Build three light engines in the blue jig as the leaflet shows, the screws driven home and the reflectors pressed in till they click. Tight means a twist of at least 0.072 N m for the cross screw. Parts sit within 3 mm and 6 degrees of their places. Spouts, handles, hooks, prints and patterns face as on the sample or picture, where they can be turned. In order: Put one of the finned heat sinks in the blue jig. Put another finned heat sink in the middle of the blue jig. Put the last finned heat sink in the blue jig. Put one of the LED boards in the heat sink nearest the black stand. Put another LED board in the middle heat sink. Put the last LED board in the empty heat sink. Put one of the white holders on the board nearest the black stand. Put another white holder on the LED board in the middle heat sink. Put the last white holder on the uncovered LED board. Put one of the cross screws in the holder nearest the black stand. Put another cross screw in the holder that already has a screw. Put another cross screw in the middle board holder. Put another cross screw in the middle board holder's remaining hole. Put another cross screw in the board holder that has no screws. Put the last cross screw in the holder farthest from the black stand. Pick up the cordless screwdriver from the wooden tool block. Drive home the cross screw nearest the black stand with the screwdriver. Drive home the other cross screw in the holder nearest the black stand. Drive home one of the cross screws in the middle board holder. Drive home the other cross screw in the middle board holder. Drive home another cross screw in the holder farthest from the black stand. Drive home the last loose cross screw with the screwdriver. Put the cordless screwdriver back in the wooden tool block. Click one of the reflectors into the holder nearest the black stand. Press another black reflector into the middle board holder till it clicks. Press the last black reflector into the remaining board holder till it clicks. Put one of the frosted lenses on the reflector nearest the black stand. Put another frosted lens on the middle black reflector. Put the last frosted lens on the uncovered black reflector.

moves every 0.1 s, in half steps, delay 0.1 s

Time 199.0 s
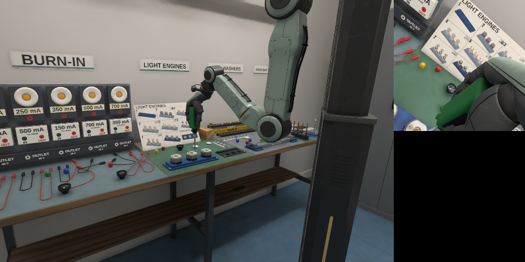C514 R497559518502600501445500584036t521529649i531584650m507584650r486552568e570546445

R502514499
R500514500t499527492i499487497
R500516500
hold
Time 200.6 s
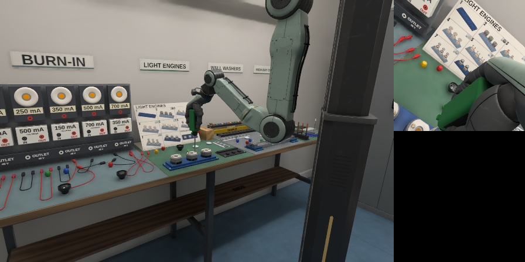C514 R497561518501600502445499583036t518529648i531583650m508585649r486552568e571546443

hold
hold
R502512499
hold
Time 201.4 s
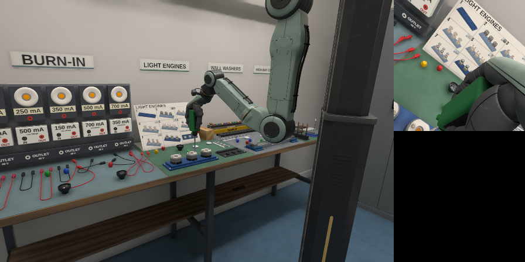C514 R497562518501600502445499583036t519529648i531583650m508584649r486552568e571546443

hold
hold
hold
hold
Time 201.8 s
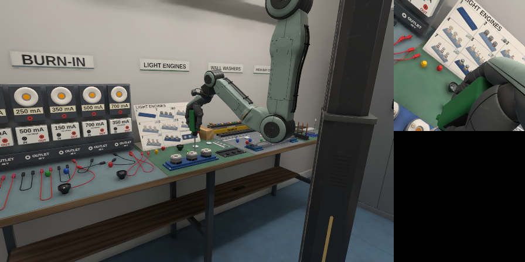C514 R497562518501600502445499583036t519529648i531583650m508584649r486552568e571546443

hold
hold
hold
hold
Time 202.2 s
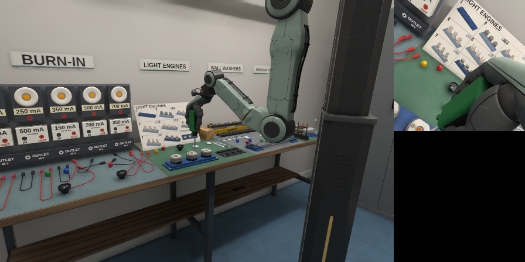C514 R497562518501600502445499583036t519529648i531583650m508584649r486552568e571546443

hold
R502510499t506526493
R502510499
hold
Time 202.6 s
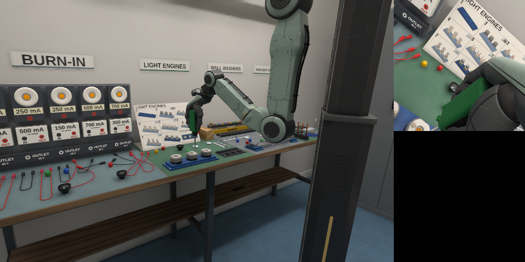C514 R497562518501600502445499583036t516529648i531583650m509585649r486552568e571546443

hold
Rt509526493
hold
Rt512527493i498491498
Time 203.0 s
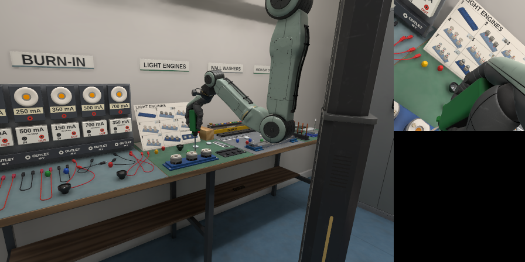C514 R497562518501600501444499583036t514529648i531581649m509586649r486552568e571546443

hold
Rt514527493m497483495
R502512499
R503512500
R504512499t515528493
hold
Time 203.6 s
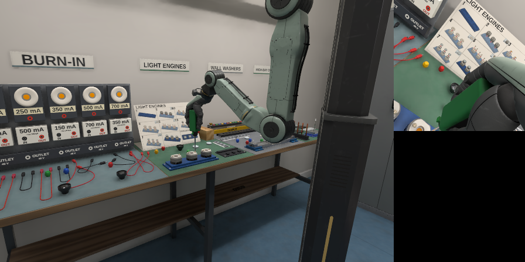C514 R497562518501600501443499582036t514529648i531581650m508586649r486552568e571546443

hold
R503506500500492497500t516528493
R503502498500476497500
R502502499499468498500
R502502499499466498500i499488497m499484495
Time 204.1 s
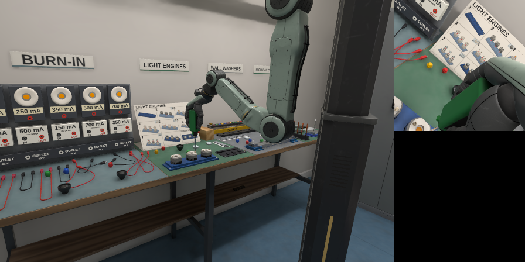C514 R497562518501600502435500576036t518529648i531583650m508585649r486552568e571546443

R500502497499464498500
R500502497500464500500t507527492m500487496
R502500499500474500500
R502498499500484500500t500527492i499486497m500490496
